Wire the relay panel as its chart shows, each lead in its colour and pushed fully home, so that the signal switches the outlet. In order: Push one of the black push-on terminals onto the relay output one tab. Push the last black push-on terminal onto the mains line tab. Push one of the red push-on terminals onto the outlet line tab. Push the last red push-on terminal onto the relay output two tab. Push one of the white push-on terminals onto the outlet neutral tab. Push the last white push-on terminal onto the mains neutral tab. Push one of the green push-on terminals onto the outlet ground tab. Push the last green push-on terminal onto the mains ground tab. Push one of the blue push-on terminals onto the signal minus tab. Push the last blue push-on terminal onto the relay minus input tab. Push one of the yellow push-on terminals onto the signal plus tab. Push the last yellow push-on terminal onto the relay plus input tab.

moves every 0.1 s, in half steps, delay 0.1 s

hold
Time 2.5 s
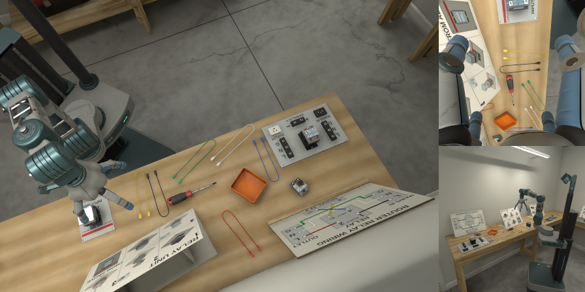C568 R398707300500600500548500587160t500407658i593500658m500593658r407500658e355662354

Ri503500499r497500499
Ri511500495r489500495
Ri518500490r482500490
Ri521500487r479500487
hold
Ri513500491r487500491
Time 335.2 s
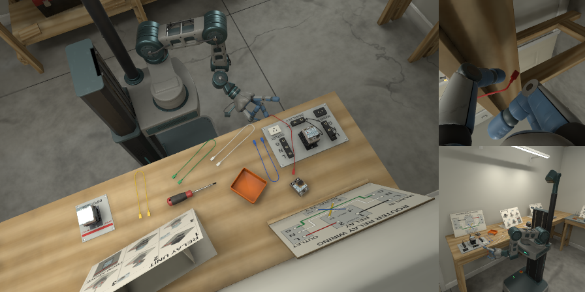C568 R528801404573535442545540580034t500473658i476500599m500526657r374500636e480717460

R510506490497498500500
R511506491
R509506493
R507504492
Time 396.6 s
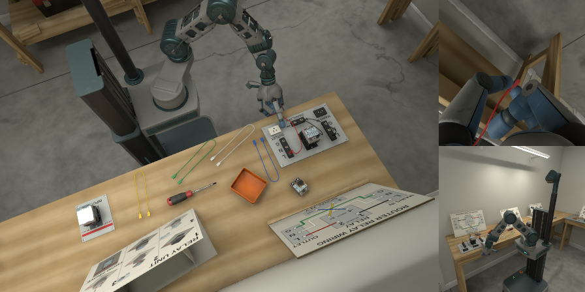C568 R537797407512587453595503530000t500490658i476500599m500509654r374500636e489684452

hold
hold
R498490501
R500480503
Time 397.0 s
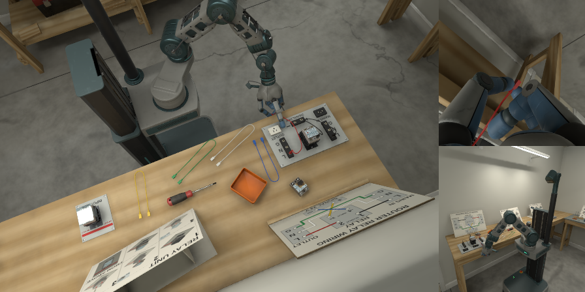C568 R537797407512587453595503530000t500492656i476500599m500511655r374500636e489684452

R498466504
R497452505
R498434501
R502422493503498500500
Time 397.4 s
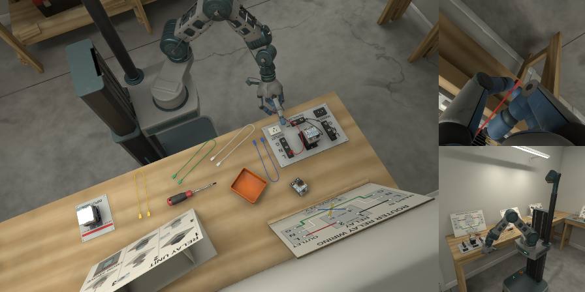C568 R537790408513587453595502531000t500492656i476500599m500512655r374500636e485680453

R508410481506496501500
R510402471507496499500
R512398467508494501500
R514398460508494501500
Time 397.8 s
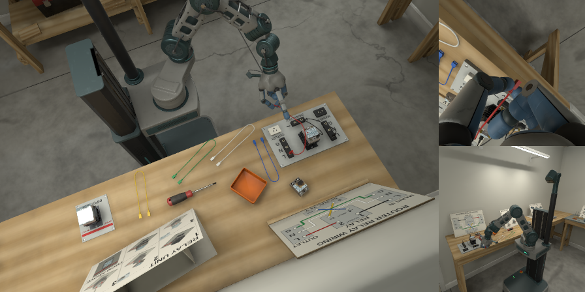C568 R538772405514589456594501533000t500492656i476500599m500512655r374500636e476671452

R520404451508496501500
R524412443507498502500
R530418435508500504500
R532422428508500504500
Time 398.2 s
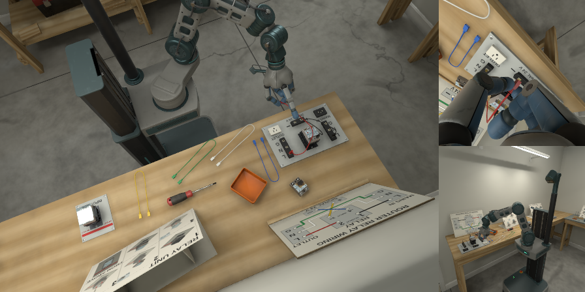C568 R541752396515591462593500536000t500492656i476500599m500512655r374500636e472667448

R534428424507498502500
R535434421503494500500
R538450416498486497500
R540466412493478495500
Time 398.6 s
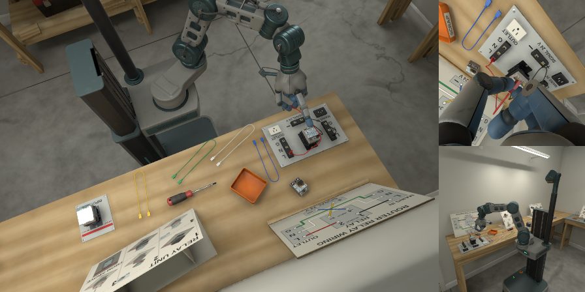C568 R548736380514593466592500538000t500492656i476500599m500512655r374500636e479667439

R540480409489474493500e524514456
R540488415487474493500
R530494435489478493500
R522496457492486493500
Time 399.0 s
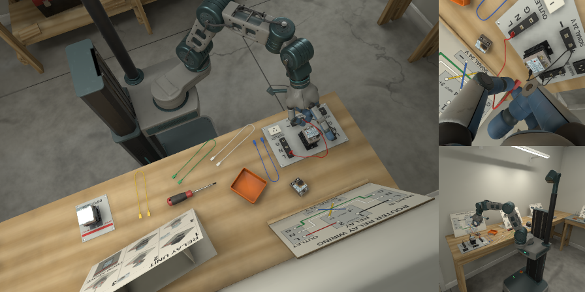C568 R557731362523590464585500553000t500492656i476500599m500512655r374500636e485669429

R511498478495492497500
hold
R500500500499500498500
R498500501
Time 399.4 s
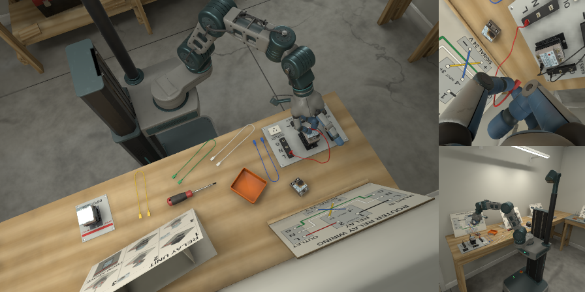C568 R560730356527588462580500559000t500492656i476500599m500512655r374500636e487670425

hold
hold
R502504499500494497500
R503506498500484497500
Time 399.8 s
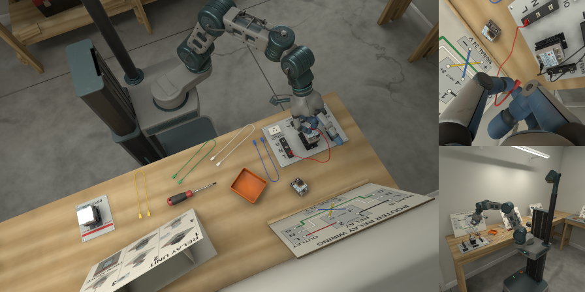C568 R560730356528588462581500559000t500492656i476500599m500512655r374500636e486670426

R506512498501472494500
R508516497501462492500
R508520497500454487500
R508520497498450484500
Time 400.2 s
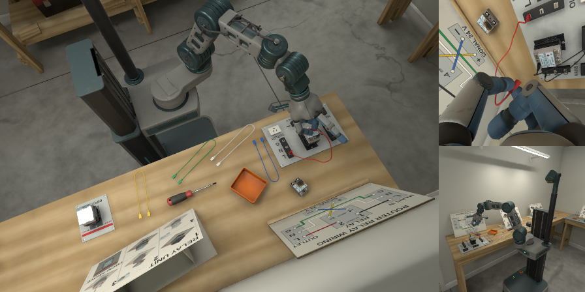C568 R562732356537587468569497573000t500492656i476500599m500512655r374500636e483669424

R508522497496448482500
R509522498493448482500
R510524497491450479500
R509524498489452476500
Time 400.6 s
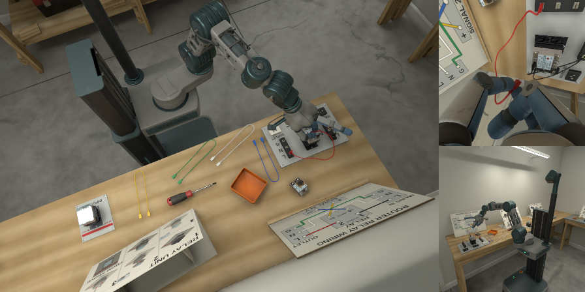C568 R564737355556581482538494593000t500492656i476500599m500512655r374500636e480669417

R507524499491454476500
R507524502494456477500
R507526502500456477500
R505528506503456478500e507548415
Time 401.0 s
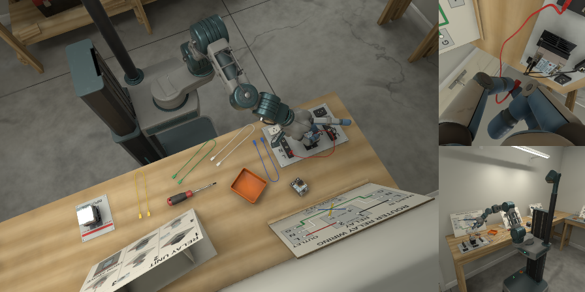C568 R566741356571570498505498600000t500492656i476500599m500512655r374500636e480672407

R503530508504458476500e509556411
R504532512506460475500e513554408
R503534508505466478500e511552417
R501534504504474479500
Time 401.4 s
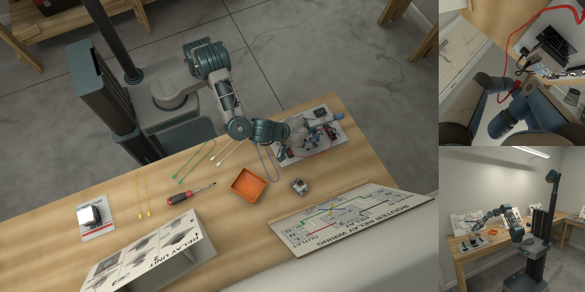C568 R567747359579558523474498597000t500492656i476500599m500512655r374500636e482682390

R501534507503484485500
R501534504502492493500
R501528502
R499518498
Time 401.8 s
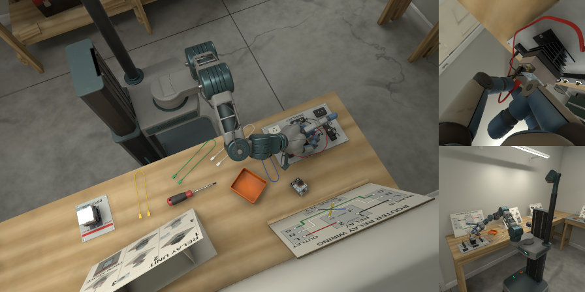C568 R568754360580549534461499592000t500492656i476500599m500512655r374500636e483691380

hold
R500502500500500500500
hold
hold
hold
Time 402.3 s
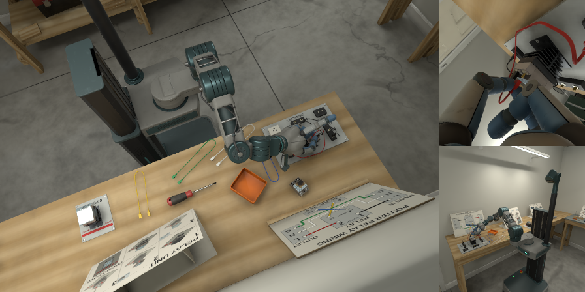C568 R568756360580549535461499592000t500492656i476500599m500512655r374500636e484692379

hold
R500504500
R500508500501498502500
hold
R500502500
hold
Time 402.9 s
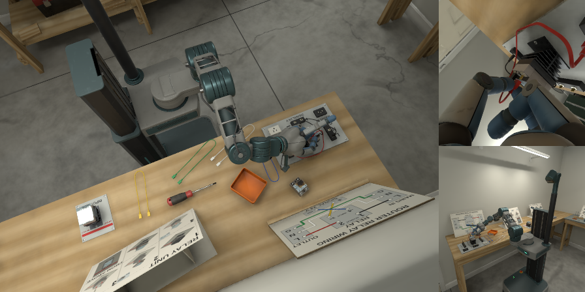C568 R568757360580549535460498592000t500492656i476500599m500512655r374500636e484693378

hold
hold
R501502502498500501500
R501504502500500503500
R501504502
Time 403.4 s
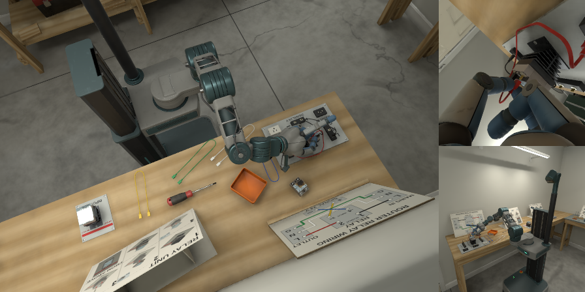C568 R568758360579549535460498592000t500492656i476500599m500512655r374500636e484692378

R502504499
R500506500
R500508500
R500508500
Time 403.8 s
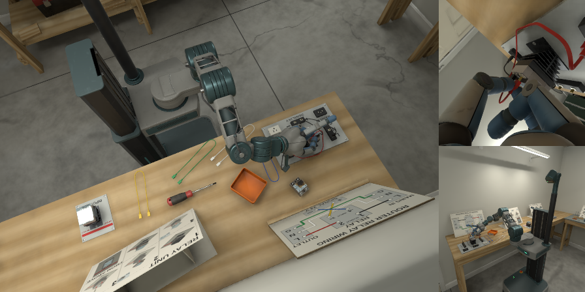C568 R568758360579550536460498592000t500493656i476500599m500512655r374500636e484693378

R500510500
hold
hold
hold
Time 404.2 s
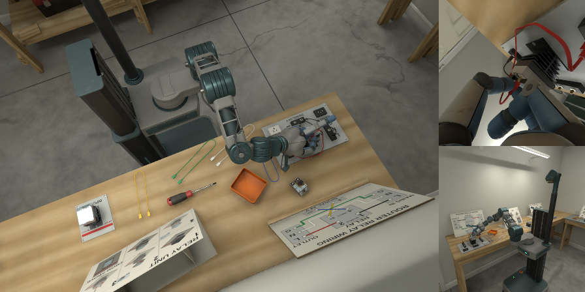C568 R568759360579550535460498592000t500493656i476500599m500512655r374500636e484693378

R500502500
R499498498
R498496497
R498496497
